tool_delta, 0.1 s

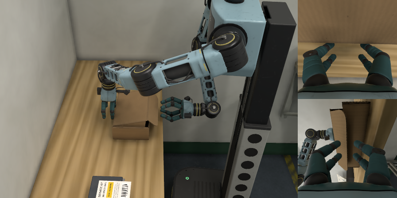R 64 987 1154, -100 0 3, 0 100 -1, 30, tips 18 -23 131, 19 23 131, -19 22 131, -19 -23 131. L -179 981 1138, -6 100 0, -2 0 -100, 60, tips 18 38 131, 19 -38 131, -19 -37 131, -19 38 131. Base. Camera 1045, 0 63 78, 100 0 0

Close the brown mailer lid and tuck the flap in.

R500499504501500500494t500505500i500496500m500496500r500505500 L500500500500500500499t500500500i500501500m500500500r500500500
